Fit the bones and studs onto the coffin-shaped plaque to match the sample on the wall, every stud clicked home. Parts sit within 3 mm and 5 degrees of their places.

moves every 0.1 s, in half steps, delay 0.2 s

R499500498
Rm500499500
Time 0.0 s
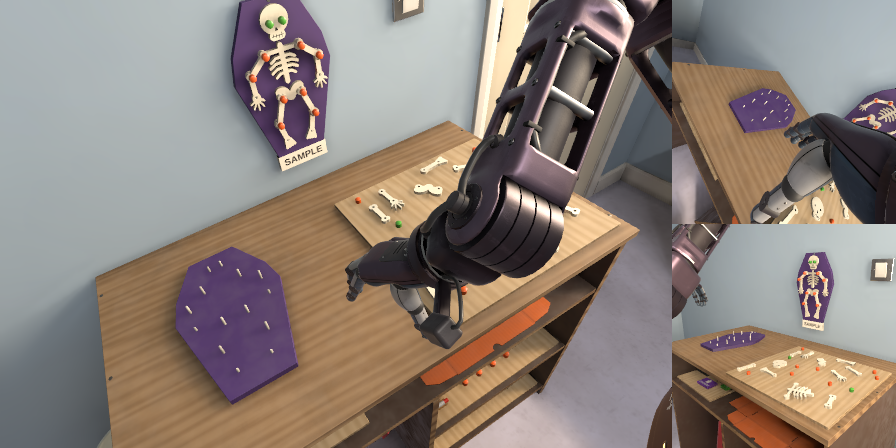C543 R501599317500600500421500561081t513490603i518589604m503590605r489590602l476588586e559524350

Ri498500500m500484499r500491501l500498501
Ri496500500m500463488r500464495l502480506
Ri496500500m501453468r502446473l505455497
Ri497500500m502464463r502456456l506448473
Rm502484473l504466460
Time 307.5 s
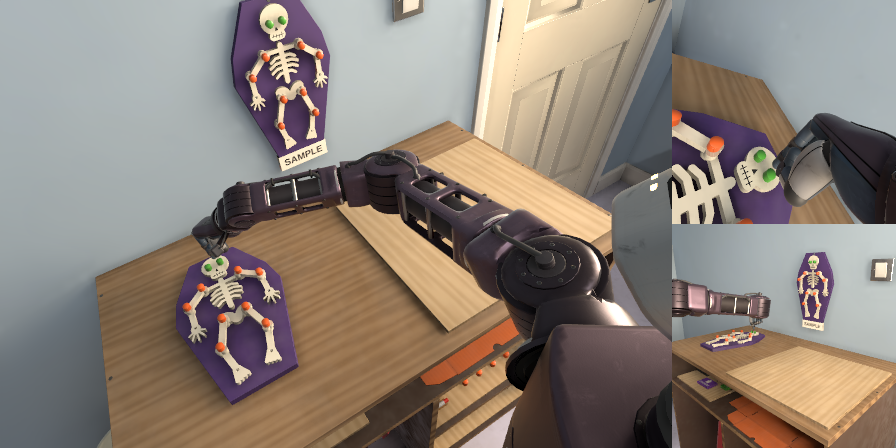C543 R415647391484599504412484546000t518537568i515538604m505537562r492534556l481533551e510602380

R502526499i499504501
R502530499i500502501
Ri499502501
hold
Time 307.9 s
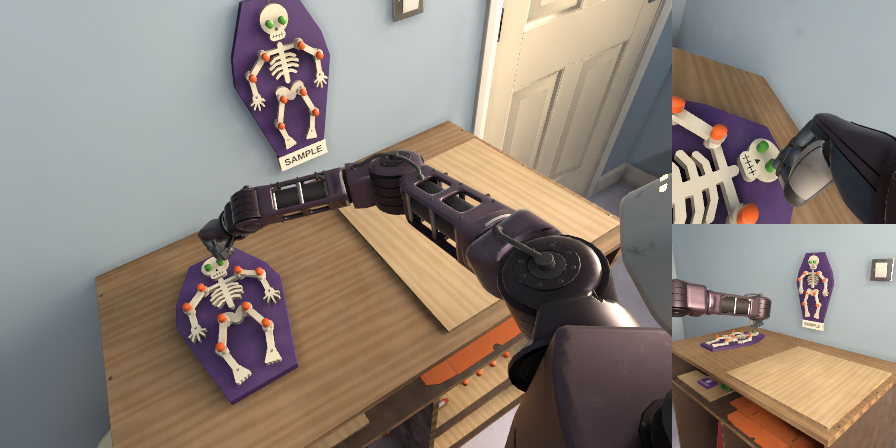C543 R416650392483598504413483546000t518537568i515539604m505537562r492534556l481533551e511603380

hold
R500512500
R500492500
R500462500i499503501
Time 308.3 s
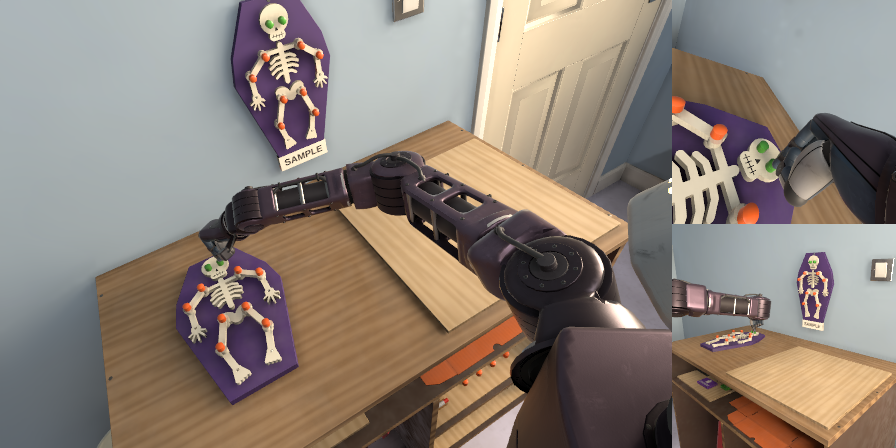C543 R416650391482598503413482546000t518537568i515538604m505537562r492534556l481533551e511603380

R506430498501498497500
R532408490501486491500i500501500
R560410485498472482500
R577432484497464478500i500499500
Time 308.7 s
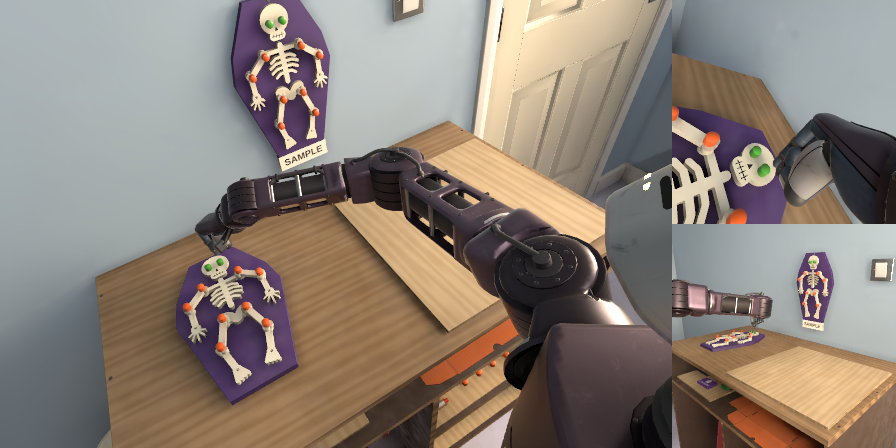C543 R416644392484599504412484545000t518537568i514541605m505537562r492534556l481533551e512600381

R574462483497464478500i500499500
R551484488497476484500
R525492492
R507498496499496496500
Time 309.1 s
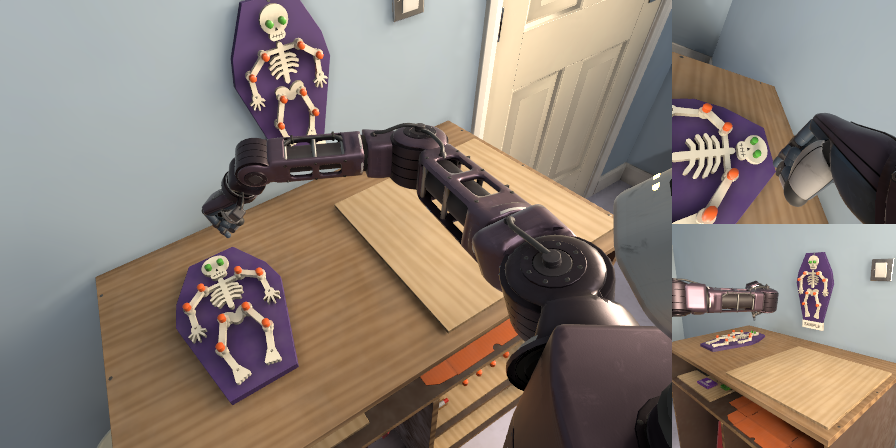C543 R429631389496600501404496527000t518537568i514541605m505537562r492534556l481533551e521594385

hold
Ri500501500
hold
Ri500501500
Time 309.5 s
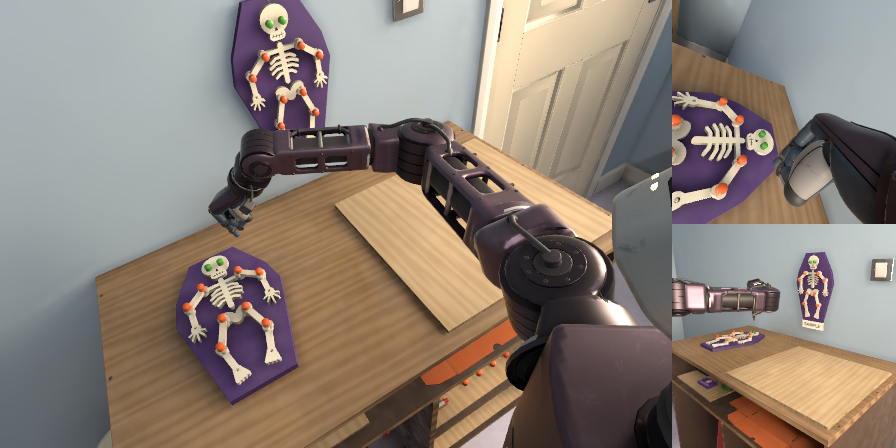C543 R433630388500600500402500521000t518537568i515540604m505537562r492534556l481533551e522593385

Rt500501502i499504502m500500501
Rt499499513i499516504m500501510r500499504l500499500
Rt497486531i498533504m499508527r499501521l501498512
Rt495461534i501542499m498532539r498523542l499508532
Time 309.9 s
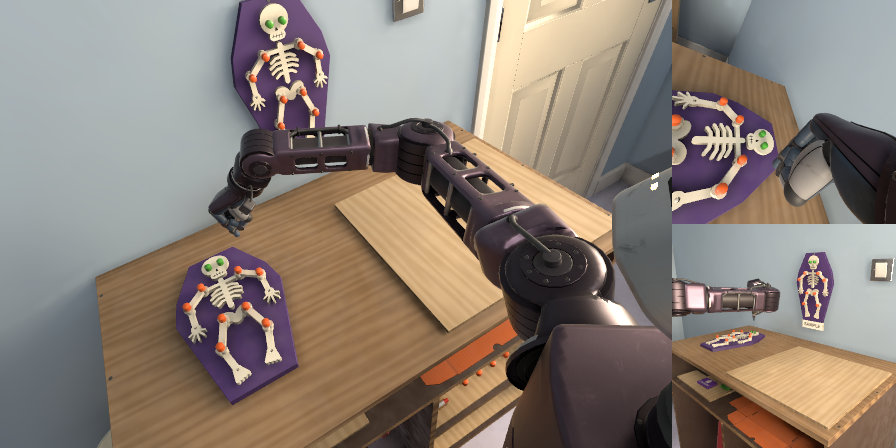C543 R433630388500600500402500521000t518537569i514541605m505537563r492534556l481533551e522593385

Rt496457523i503531498m499550532r497546542l495536539
Rt498465507i504522496m500538517r499554524l494553524
Ri503511497m500523502r500533506l496546504
Rt500493498m500510499r500515498l500521496
